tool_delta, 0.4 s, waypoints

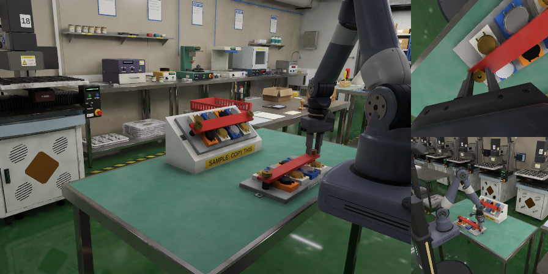R 395 338 1083, 0 100 0, -91 0 -42, 29. Base. Camera 404, 1 27 96, 100 -3 0

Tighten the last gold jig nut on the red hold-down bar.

R500501499500500500515 B500500500
